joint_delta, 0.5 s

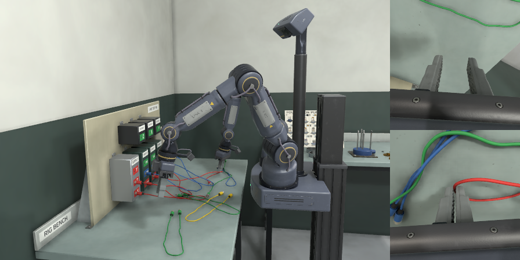R joints -7 35 -33 130 -37 0 37, 363 -307 35, 20 -7 -98, 33 94 1, 3. L joints 27 24 5 94 -30 44 19, 487 427 164, 20 9 -98, -42 91 0, 34. Torso joints 517. Base. Camera 137 1500 574, 20 -97 -16, -98 -20 -2

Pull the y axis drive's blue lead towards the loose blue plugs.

R471542447541511424501501 B500500500
